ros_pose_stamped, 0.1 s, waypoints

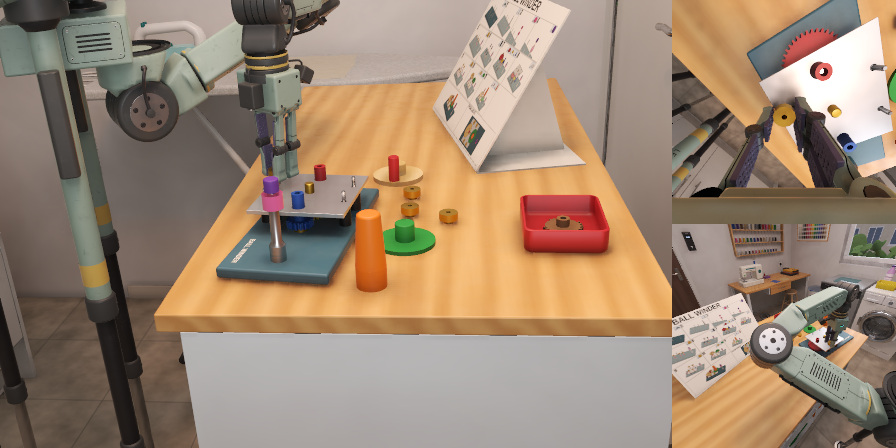R 416 -291 84, 0 0 -100, 55 -83 -1, 26. Base. Camera 253 -1428 473, 20 90 -40, 97 -24 -6
pose: {position: {x: 0.4157, y: -0.2912, z: 0.0841}, orientation: {x: -0.958, y: -0.288, z: 0.002, w: 0.002}}
gripper: {position: 0.0256}
base: {forward: 0.0000, left: 0.0000, turn_left: 0.000}

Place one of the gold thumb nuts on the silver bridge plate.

pose: {position: {x: 0.4158, y: -0.2911, z: 0.0792}, orientation: {x: -0.958, y: -0.285, z: 0.000, w: 0.002}}
gripper: {position: 0.0191}
base: {forward: 0.0000, left: -0.0005, turn_left: 0.000}
